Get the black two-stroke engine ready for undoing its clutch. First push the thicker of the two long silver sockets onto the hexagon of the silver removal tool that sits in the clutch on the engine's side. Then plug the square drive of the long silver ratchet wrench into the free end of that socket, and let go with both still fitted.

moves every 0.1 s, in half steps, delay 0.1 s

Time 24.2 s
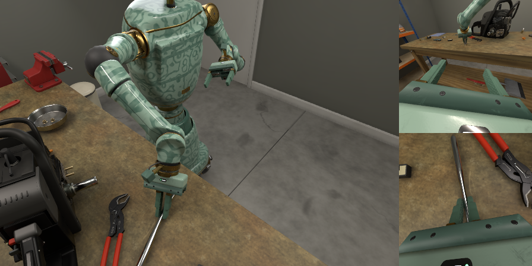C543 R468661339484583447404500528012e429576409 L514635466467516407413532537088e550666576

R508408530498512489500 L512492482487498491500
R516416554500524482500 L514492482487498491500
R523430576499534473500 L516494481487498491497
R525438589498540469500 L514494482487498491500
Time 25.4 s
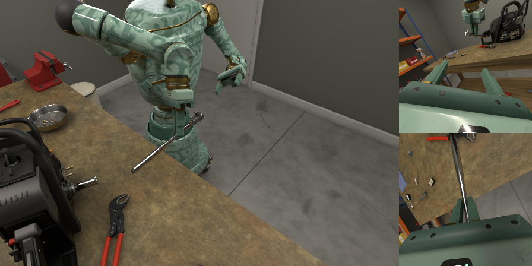C543 R483621383499589455465542584012e415552423 L523631453472495404420557521075e552664570

R534474535520542471500e508500500 L514492482487500491500
R535480528522540472500e509504496 L514494482487498491500
R534482521524538472500e509506494 L512494482487498491497
R535484517528538475500e509506494 L512492482487498493500
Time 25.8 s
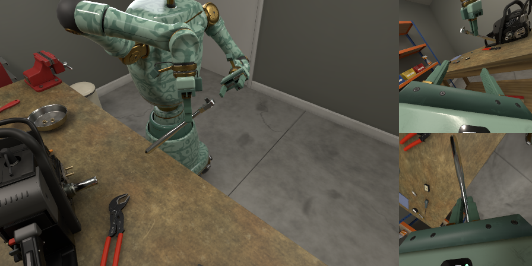C543 R492617391508595471506529596012e417553422 L526630448472487405425565513072e555662568

R536484515528538475500e508512489 L514492482487498493500
R536486511528538473500e504514489 L514494482487498491500
R535486509528538473500e503518486 L514494482489498492497
R535486507529536475500e503518486 L512492482489498492500
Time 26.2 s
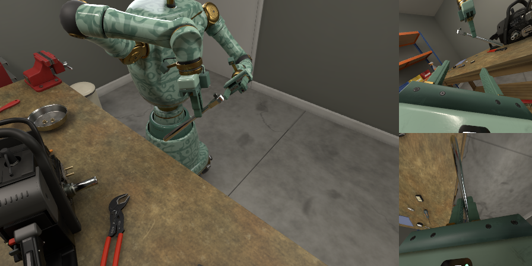C543 R499614393519597486534507594012e418556420 L529628444472481406428569507069e559658565

R538488506529536475500e503520486 L514492482487498491500
R538488504530536473500e499522485 L514494482487498491500
R536488501530536473500e497522487 L514494482487498491496
R536488501530536473500e495526485 L512492482487498491500
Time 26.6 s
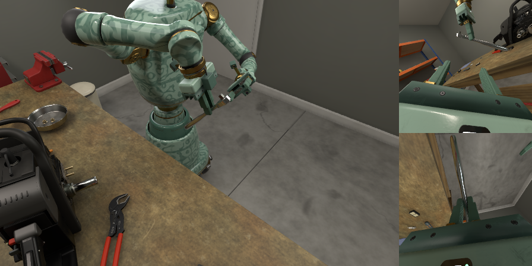C543 R507612394536593500557478579012e419560417 L532627440472474407433574500065e563653561

R536486501530536473500e497528483 L512494482487500491500
R537486499532534474500 L512494482487500491500
R537486499532534474500 L514494482487498491497
R537486499530536473500 L512492482487498491500
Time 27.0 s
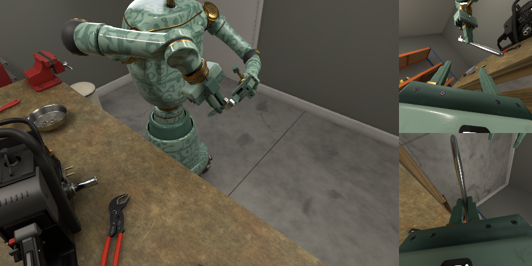C543 R516610394554583509568450553012e418565414 L535626436471467410438578492062e566648556

R537484499529536475500e490526488 L511492484487498491500e509480477
R535484499529536475500 L513492484489498494500
R533486499529532475500 L511494484489498494500
R520490500518520483500 L506496491493500494500
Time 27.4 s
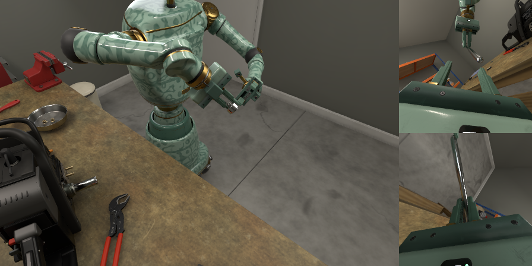C543 R524608393571570509567429520012e416570412 L538625432470461413442580484062e567644551

hold
R499496504500500498500 L500498500
hold
hold
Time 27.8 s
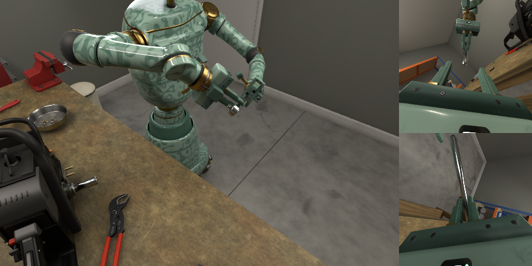C543 R526607393575565508564425513012e416570412 L539624431469460414444581482062e568643550

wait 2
R498496502
hold
L498498500500500500490
L493490484
L486482467500498500486
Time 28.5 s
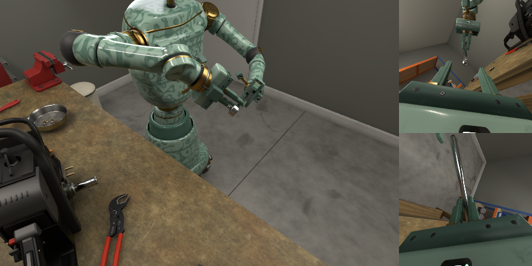C543 R526607393575566508564425513012e416570412 L538624430469460414444581482052e567643549

L484480458
L486478460500500500495
L487480465
L486482467500500500497
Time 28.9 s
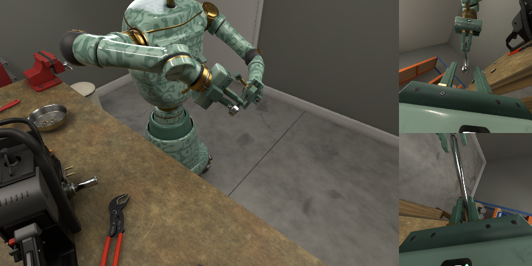C543 R526607393575566508564425513012e416570412 L535620421470459414444581482041e564641540

L488482467
L490484469
L492490480
hold
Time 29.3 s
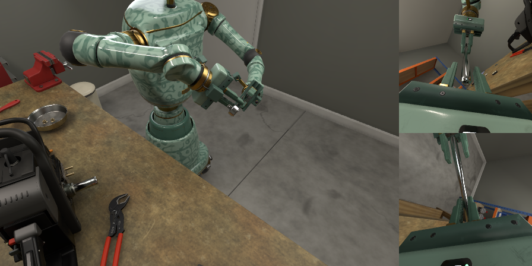C543 R526607393575566508564425513012e416570412 L533617414470459414444581482038e562638534

L500498502
L500498502500500500462
hold
hold
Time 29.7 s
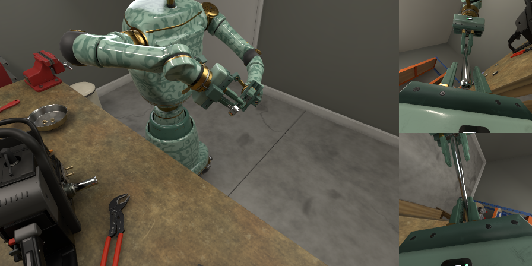C543 R526607393575566508564425513012e416570412 L533617414470460414444581482017e562638534

R500496502
hold
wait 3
L497498504
hold
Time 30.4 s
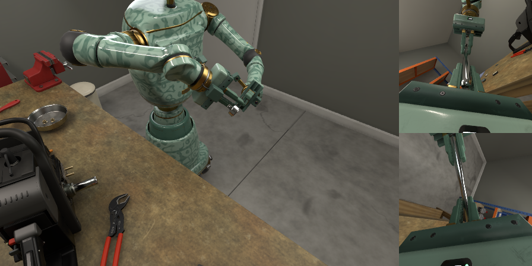C543 R526607393575566508565425513012e416570412 L533617414470459414444581482018e562639534

hold
hold
R500498502500502500521
hold
hold
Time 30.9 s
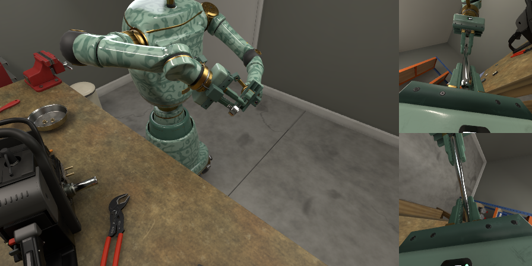C543 R526607393575566508565425513033e416570412 L532617414469461413444581483018e562639534

hold
R500502500500502502500 L500494502493492486500
R500502500500506508500 L499494504482478456500
R502502502502508513500 L499496504473468431500
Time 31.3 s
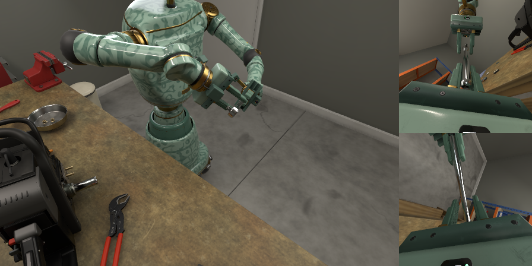C543 R526608393573569506568427510033e417568413 L532617414470461413466590472018e562640534

R502504502501510515500e519482506 L499496504470464425500
R502504500501512515500 L500498502471464423500
R502502500501512515500e521484506 L498496502471464423500e494506499
R502502502501510515500 L500496502471464423500e500500498
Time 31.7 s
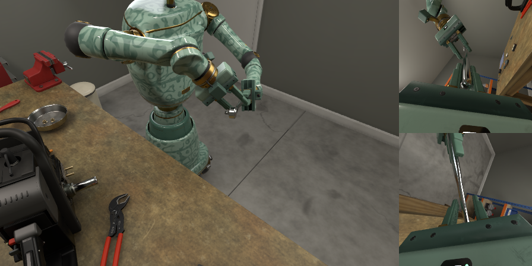C543 R527608392566575502575434505033e421564414 L533617414470460413522586453018e560642535

R502504502501510515500e524488505 L497496504471464423500
R500502500501510515500 L499498504471464423500e498502500
R500502502501510515500e525486507 L498496502470464425500
R502502502500508512497 L500496502476472438500e500498498
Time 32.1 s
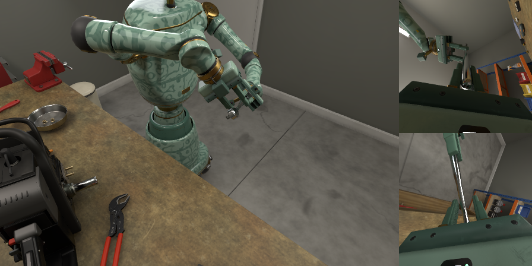C543 R527609393557582498582443498033e426561416 L533617415470460413575546453018e559643535

L500498502488486467500
R500498502500502502470
hold
L491498502498502502500
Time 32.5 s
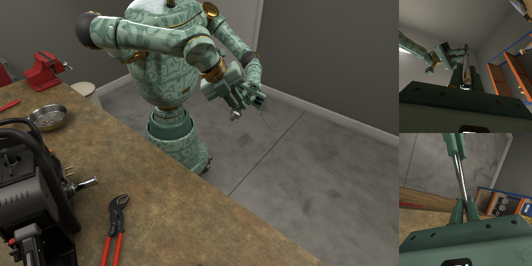C543 R527610392554584496584446497012e428560416 L533617415470460413584533457018e560643535

hold
hold
hold
L494498501498502500526
hold
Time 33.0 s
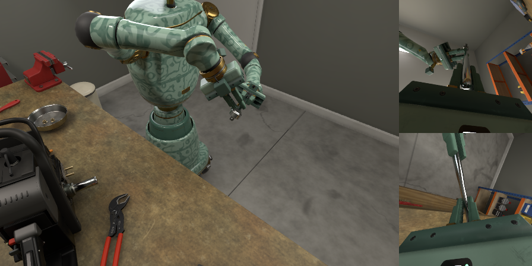C543 R527610392554584496584446497012e428560416 L533617415471460413584532457026e559643535

hold
L500498502500502500500
R498496502 L505506517500502500503
L515520546
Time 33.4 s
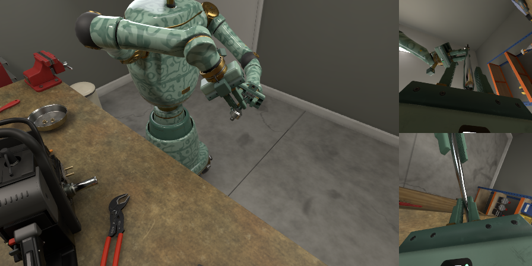C543 R527610392555584496584445496012e428560416 L533617416470460414584532455047e560643536

L521530569500500500503
L523532578
R479504502501498506500e489514492 L516526562500502502500
R437520499502492519500e468526485 L500514533502504502500
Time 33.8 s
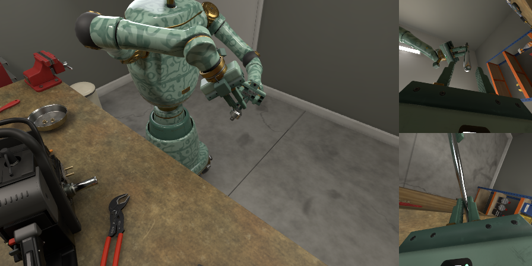C543 R526610393553585497585447497012e427561416 L538624430470460414583533456050e564648550

R401532496505488527500e455522489 L480504510505506505500
R389534496506488532500e456512497 L467500503507510507500
R390532500505488534500e461508500 L464502505508512510500
R392534500505486536500 L460502506508514512500
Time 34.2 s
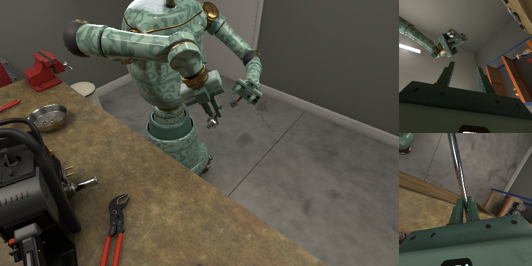C543 R501619392530595504595470505012e417565414 L531625432466463414577541452050e565648551

R390534498505486536500 L454502507509514514500
R388534498505488534500 L447502508511516515500
R388532498505488534500 L445504507511516515500
R390532498505486534500 L442502507513518515500
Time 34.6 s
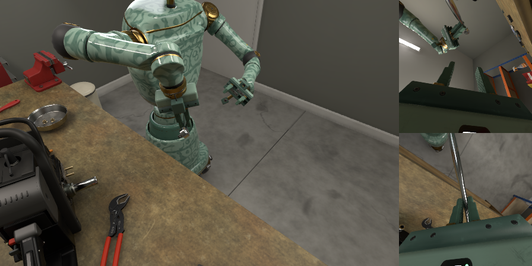C543 R480626391508599509599491513012e409567415 L521625433461465415568552447050e564648550

R391532496505486536500e469514502 L437504508515520517500
R389532496505488536500 L435504509515520517500
R388530498505488536500 L433504509514522519500
R390528498505486534500 L429504510516522520500
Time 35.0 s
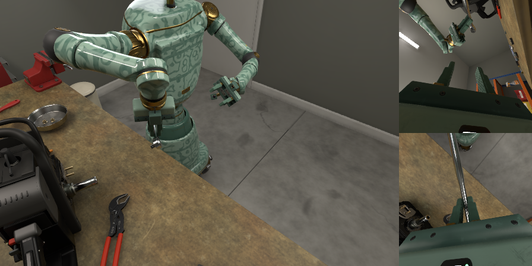C543 R456633390482598512596515523012e402570416 L507627434452468418551566445050e563648547

R389528496505486536500 L426504512516524520500
R389530496505488536500 L422504511516524522500
R397528493504488531500 L422504511518524522500
R408526492505490526500 L418504512518526522500
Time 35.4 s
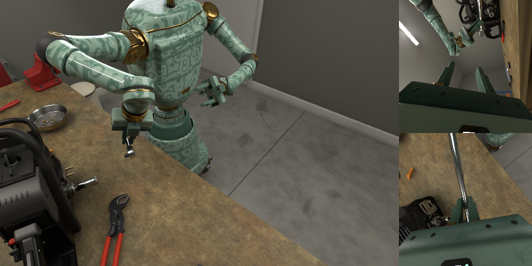C543 R433640389458590512587536533012e395574417 L491628436443470423530580447050e560648542

R423524488502494519500 L418504512518526522500
R442522484502498511500 L416504512520528524500
R455522483e477534502 L412504513522528525500
R461520482e477538502 L409502514522528525500
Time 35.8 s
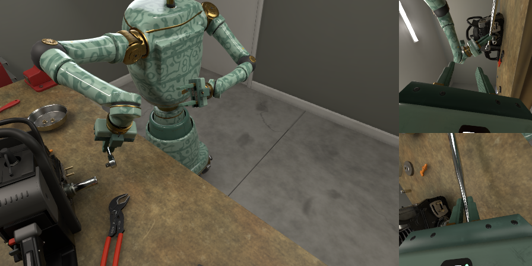C543 R420645386451586512583543536012e389580418 L473629439434470431504590457050e555647534

R470516488500500502500 L426502514516524520500
R485506495 L464500507508512510500
hold
L502498502
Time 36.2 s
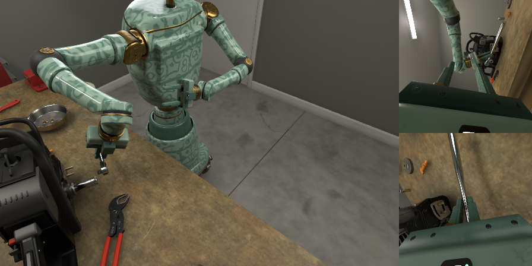C543 R416648384450586512583543536012e386584418 L463629440429469436491593464050e551646529

hold
hold
hold
R500494502
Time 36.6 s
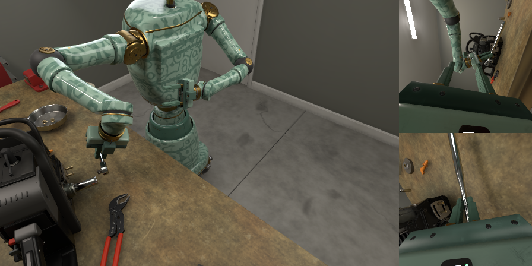C543 R416648384450586512583543536012e386584418 L463629440429469436492593464050e552646529

hold
R498494502 L500500502
hold
hold
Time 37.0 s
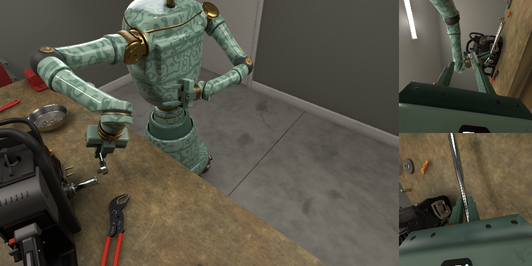C543 R416647384450586512583543536012e386584419 L463629440429469436492593464050e552646529

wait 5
R502514502
R502532500502502500500
R496534499504502501500
R495524497
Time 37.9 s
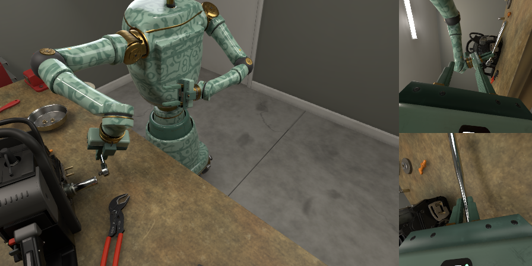C543 R416653383450585514583543535012e387586417 L463629440429469436492593464050e552646529

R496512499
hold
hold
hold
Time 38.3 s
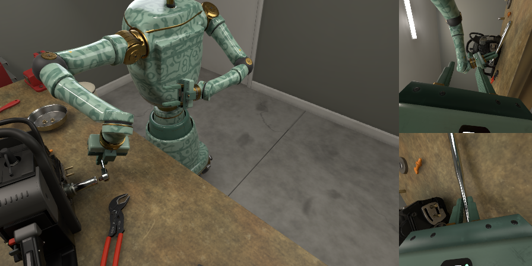C543 R415655383450586514583543536012e387588417 L463629440429469436492593464050e552646529

hold
hold
R502496502
hold
R502498500
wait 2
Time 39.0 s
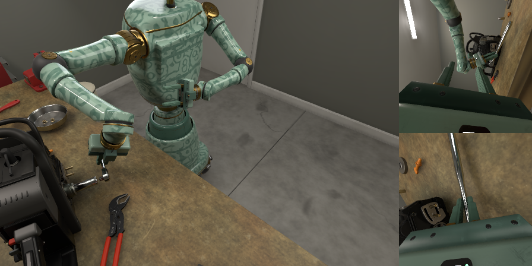C543 R416655383450585514583543536012e387587417 L463629440429469436492593464050e552646529

R500496502
hold
hold
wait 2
R496496499
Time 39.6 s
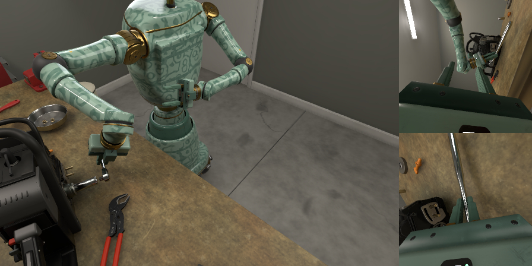C543 R416655383450586514583543536012e387587417 L463629440429469436492593464050e552646529

R492496498
R492496498
hold
R496496499
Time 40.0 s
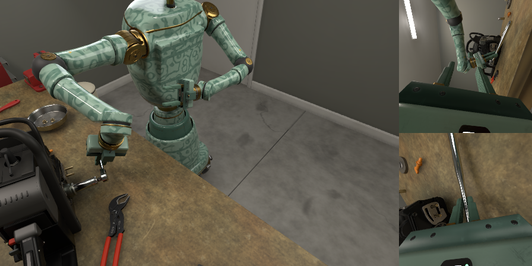C543 R414655383450586514583543536012e386588417 L463629440429469436492593464050e552646529

hold
R496498499
hold
Re500502500
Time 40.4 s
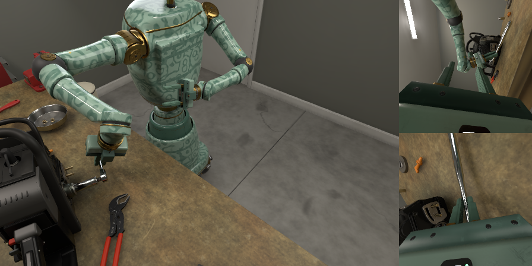C543 R414655382450586513583543536012e386589418 L463629441429469436492593464050e552646529

R498498502
R498496502
hold
R498494502
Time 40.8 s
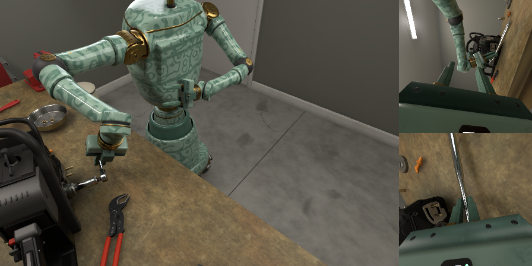C543 R414654382450586514583543536012e386589418 L463629440429469436492593464050e552647529

R498494500500502502500
R500496498
R502498498
hold
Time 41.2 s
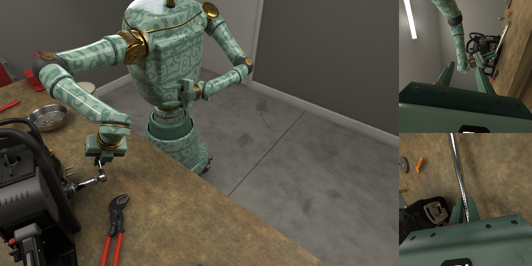C543 R414654382450585514583543535012e386588417 L463629440429469436492593464050e552647529

R500500500
R500500502
R499500504
R497498504
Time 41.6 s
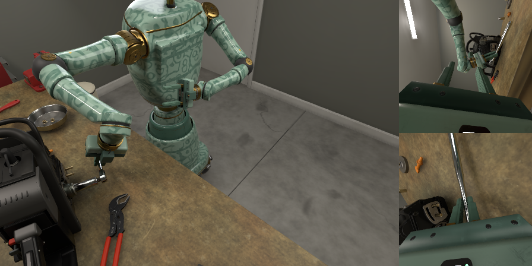C543 R414655382450585513583543535012e386589417 L463629440429469436492593464050e552647529

R498496502
R498494502
hold
hold
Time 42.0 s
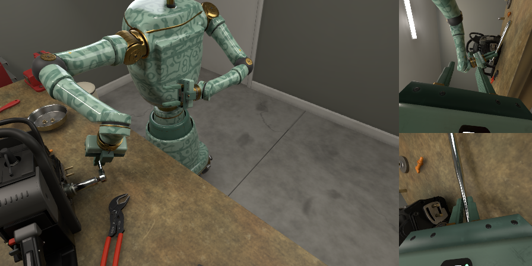C543 R413654382450585514583543536012e386589418 L463629440429469436492593464050e552647529

hold
R496498499
R495496497
R493496496
R492496498
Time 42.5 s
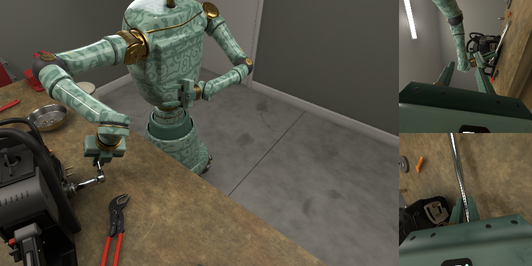C543 R412654381450585514583543536012e385589418 L463629440429469436492593464050e552646529

R492496498
R492496498e496508501
Re498508500
hold
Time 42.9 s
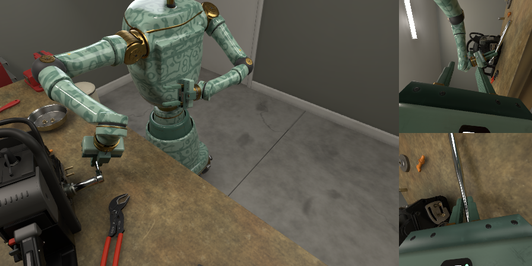C543 R411654381450585514583543537012e384591418 L463629441429469436492593464050e552646529

hold
R496500497494502499500
R500504498491502496500e486516507
R502502498493502496500
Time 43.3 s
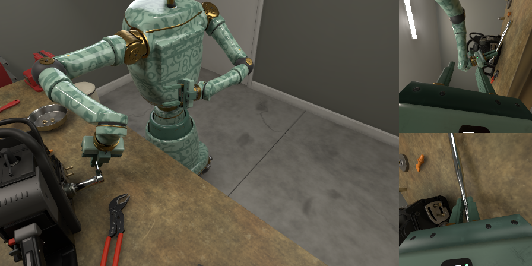C543 R412655381451587510583543535012e383593419 L463629441429469436492593464050e552646529

R504500501e502488500
Re504486499
R502496502
hold
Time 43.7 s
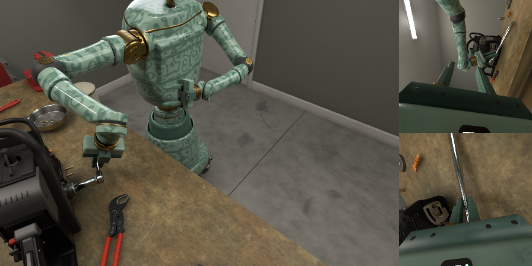C543 R412655381452587510584543534012e383592419 L463629440429469436492593464050e551646529

L500498502
hold
R500496500500500500500
R498496500500500500510
R498496500500500500505
R498498502
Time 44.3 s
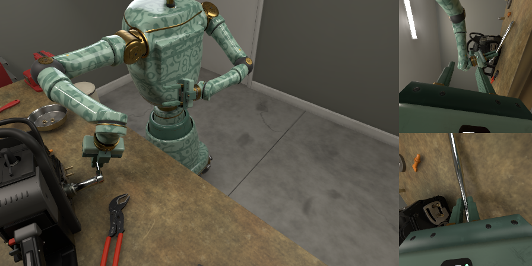C543 R412655381452587510584543533022e383592419 L463629441429469436492593464050e551646529

hold
R500498500500500500505
R504490499
R509478498500500500510
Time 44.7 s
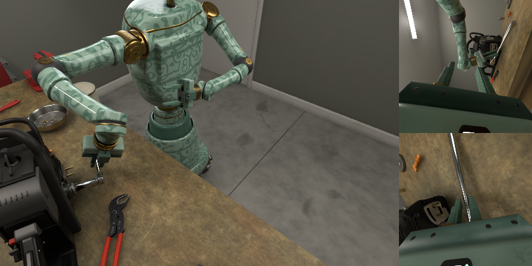C543 R412655381452587510584543534022e383591419 L463629440429469436492593464050e551646529

R517468497
R523460498500500500509
R527450499
R527440499500500500507e527454497
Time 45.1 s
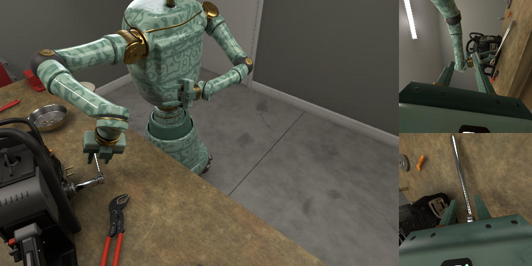C543 R417646380452587510584543534040e388582418 L463629440429469436492593464050e551646529

R528432502
R530428504500500500508
R530426504
R528430504
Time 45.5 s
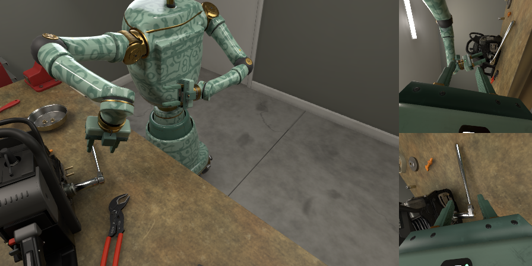C543 R422633380452587510584543533055e394570419 L463629440429469436492593464050e551646529

R516456503e519470506
Re504496501
R498500500
hold
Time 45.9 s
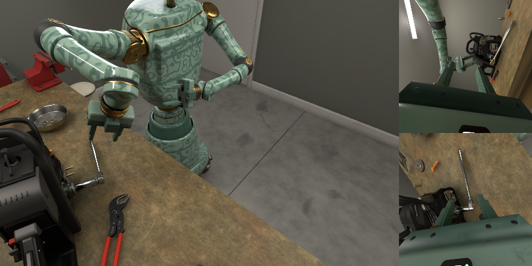C543 R425625380452587510584543533055e396566420 L463629440429469436492593464050e552647529

hold
hold
hold
R498502502
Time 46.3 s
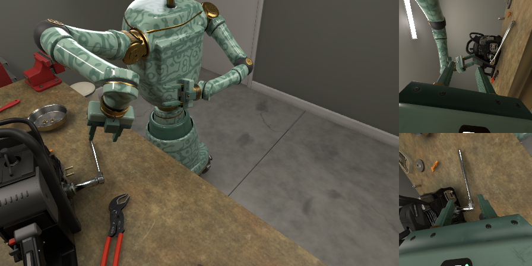C543 R425625380452587510584543533055e396566420 L463629440429469436492593464050e552647529

hold
hold
hold
hold
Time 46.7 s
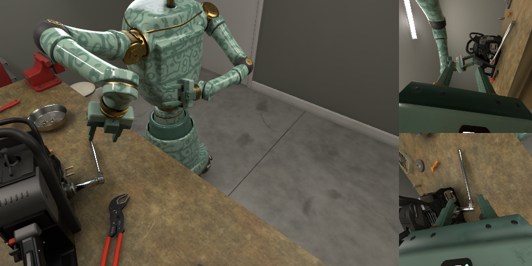C543 R425626380452587510584543533055e396566420 L463629440429469436492593464050e552647529

hold
hold
hold
hold
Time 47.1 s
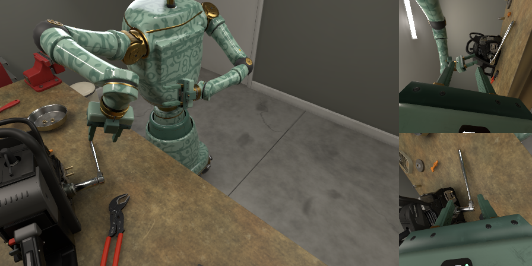C543 R425626380452587510584543533055e396566420 L463629440429469436492593464050e552647529

hold
hold
hold
hold
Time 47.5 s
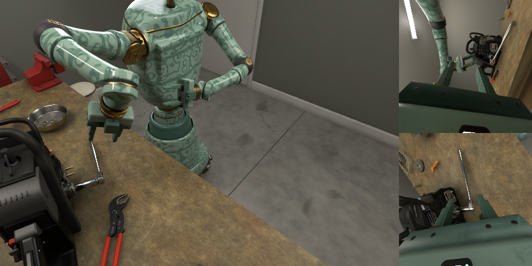C543 R425626380452587510584543533055e396566420 L463629440429469436492593464050e552647529

done
